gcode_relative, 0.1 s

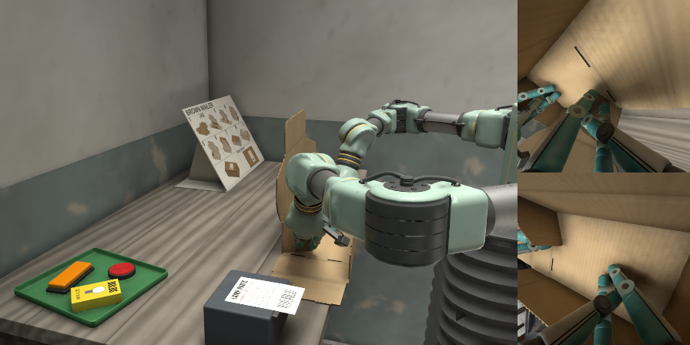R 486 -74 850, 21 45 -87, -29 -82 -49, 27, tips 0 34 130, 9 11 155, -14 8 156. L 517 79 854, 10 -50 -86, 5 86 -50, 30, tips 0 -33 130, 14 -13 156, -15 -7 156. Base. Camera 376 939 1286, 27 -92 -29, -96 -28 0

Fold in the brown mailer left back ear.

T1 G91 G1 X0.2 Y-0.4 Z-0.2 A0.0 B0.0 C0.0 S49.1
T1 M100 (index) 0.9 0.8 -0.7
T1 M100 (middle) -1.0 0.6 0.0
T2 G91 G1 X5.8 Y-9.3 Z0.3 A1.0 B-1.1 C0.3 S29.4
T2 M100 (thumb) 0.0 -0.8 -1.2
